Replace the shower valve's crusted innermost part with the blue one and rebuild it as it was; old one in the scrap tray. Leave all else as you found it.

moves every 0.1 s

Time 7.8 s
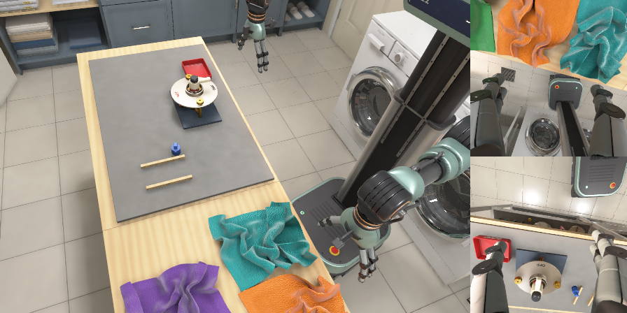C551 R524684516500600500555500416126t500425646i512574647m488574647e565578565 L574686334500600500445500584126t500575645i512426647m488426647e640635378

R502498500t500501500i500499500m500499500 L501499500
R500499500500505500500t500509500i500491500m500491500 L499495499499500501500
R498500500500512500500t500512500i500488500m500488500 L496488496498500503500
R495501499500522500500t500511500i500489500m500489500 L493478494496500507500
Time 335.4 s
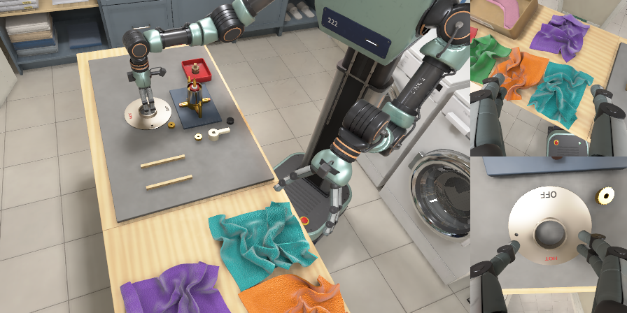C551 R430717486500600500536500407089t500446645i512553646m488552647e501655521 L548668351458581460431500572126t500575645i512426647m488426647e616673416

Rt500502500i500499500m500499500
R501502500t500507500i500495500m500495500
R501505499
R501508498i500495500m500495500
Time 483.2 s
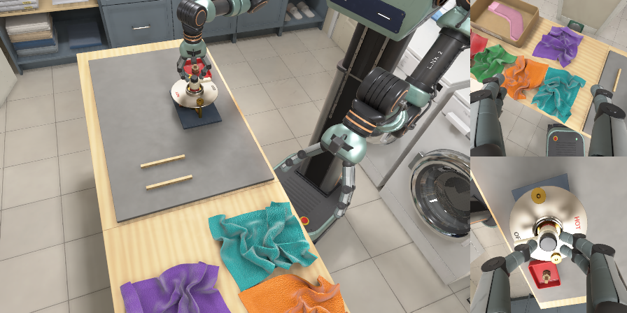C551 R473695498500600500403500475034t500474645i512525646m488525647e523647558 L548648351458581460431500572126t500575645i512426647m488426647e616653416

R502499500499446500500
R501499501500445501500
R501499500500446501500
R501499500500446500500
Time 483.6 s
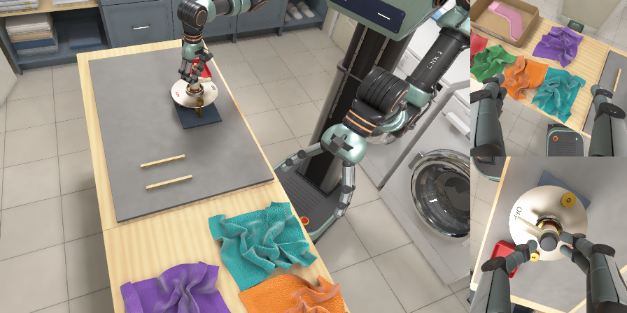C551 R473695498500600500448500414034t500474645i512525646m488525647e524647558 L548648351458581460431500572126t500575645i512426647m488426647e616653416

R502499500500445500500
R501499500500446500500
R501499501500446500500
R501498501500450500500
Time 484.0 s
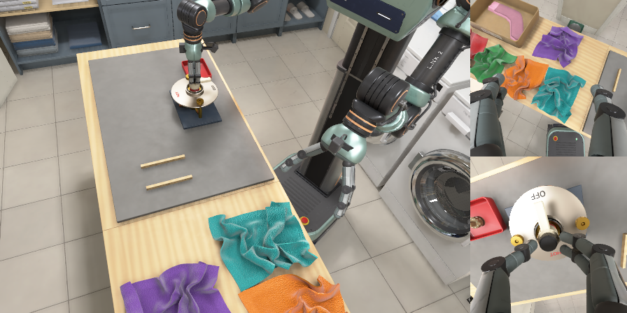C551 R473695498500600500523500403034t500474645i512525646m488525647e523647558 L548648351458582460431500572126t500575645i512426647m488426647e616653416

R501498501500467500500
R501499500
hold
hold
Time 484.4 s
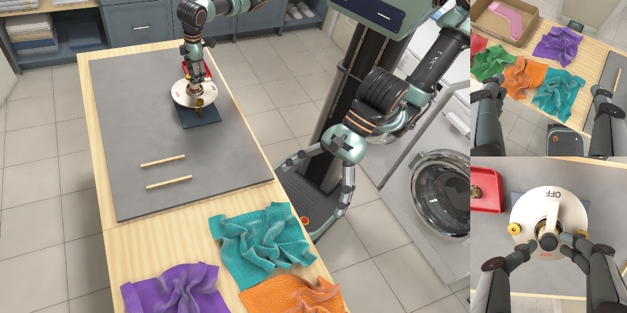C551 R473695498500600500550500413034t500474645i512525646m488525647e523647558 L548648351458581460431500572126t500575645i512426647m488426647e616653416

Rt500504500i500496500m500496500
R502499500500501501500t500505500m500495500
Ri500496500m500495500
R502499501500502500500t500505500i500496500m500495500
R502498501500503500500t500505500i500496500m500495500
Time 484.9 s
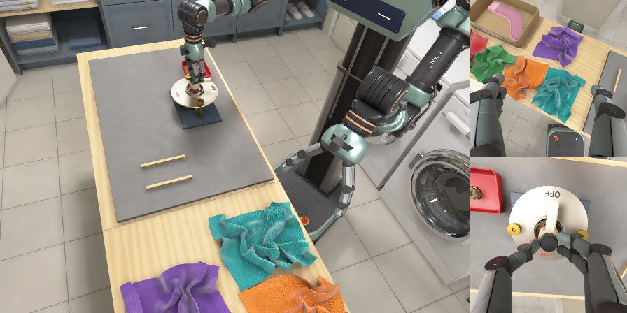C551 R473695498500600500549500413024t500479645i512520646m488520647e524647558 L548648351458581460431500572126t500575645i512426647m488426647e616653416

R502498500500505500500t500499500i500496500m500495500
R501499500500511500500t500499500i500496500m500499500
R501499500500519500500t500506498i500498499m500496498
R501499500500534500500t500517494i500493497m500491496
